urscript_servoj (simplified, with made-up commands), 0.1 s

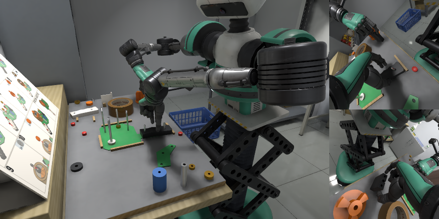R joints 53 76 -42 125 119 -88 -73, 323 -208 86, 0 0 -100, -49 87 0, 43, tips 15 7 118, 15 86 120, 6 44 74, -10 40 66, -22 39 59. L joints 116 44 -113 120 116 -42 -37, 373 8 61, 1 0 -100, 14 99 0, 43, tips 15 -18 124, 24 -76 125, 7 -76 126, -10 -40 66, -22 -39 60. Torso joints 212. Base. Camera 587 643 440, -33 -84 -43, -93 36 -1
right: servoj([0.9280, 1.3192, -0.7287, 2.1868, 2.0741, -1.5350, -1.2712])
right: rq_move(141)
right: set_thumb([0.015, 0.007, 0.118])
right: set_index([0.015, 0.086, 0.120])
right: set_middle([0.006, 0.044, 0.074])
right: set_ring([-0.010, 0.040, 0.066])
right: set_little([-0.022, 0.039, 0.059])
left: servoj([2.0202, 0.7693, -1.9678, 2.0949, 2.0320, -0.7322, -0.6460])
left: rq_move(141)
left: set_thumb([0.015, -0.018, 0.124])
left: set_index([0.024, -0.076, 0.125])
left: set_middle([0.007, -0.076, 0.126])
left: set_ring([-0.010, -0.040, 0.066])
left: set_little([-0.022, -0.039, 0.060])
set_torso([0.212])
set_base([0.000, 0.000, 0.0000])

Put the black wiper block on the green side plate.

right: servoj([0.8936, 1.3255, -0.7453, 2.1867, 2.0444, -1.4989, -1.2928])
right: set_thumb([0.015, 0.008, 0.119])
right: set_ring([-0.010, 0.041, 0.066])
right: set_little([-0.021, 0.039, 0.059])
left: set_thumb([0.015, -0.017, 0.124])
left: set_little([-0.021, -0.039, 0.060])
set_base([0.000, 0.000, -0.0002])
